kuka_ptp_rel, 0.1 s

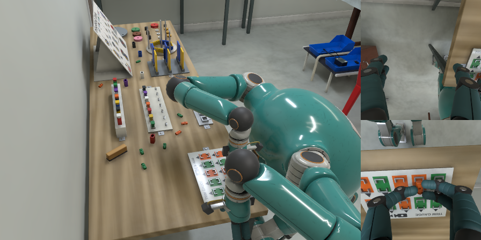R joints 141 22 -64 110 -73 96 -150, 291 112 831, 0 1 -100, -2 100 1, 6, tips 0 -14 130, 12 9 131, -12 9 131. L joints 135 110 -64 118 -60 112 -44, 388 361 915, -1 0 -100, 0 -100 0, 126, tips 0 75 145, 12 -74 147, -12 -74 147. Torso joints 228. Base. Camera 608 800 1640, -16 -77 -61, -98 20 0

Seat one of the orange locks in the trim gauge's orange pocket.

R: PTP_REL {A1 -0.70, A2 0.01, A3 -0.54, A4 0.49, A5 -0.78, A6 -0.38, A7 0.08}
R: GRIP(0.0)
R: SET_thumb({thumb_x 0.0, thumb_y 0.0, thumb_z 0.9})
R: SET_index({index_x 0.0, index_y 0.1, index_z 1.1})
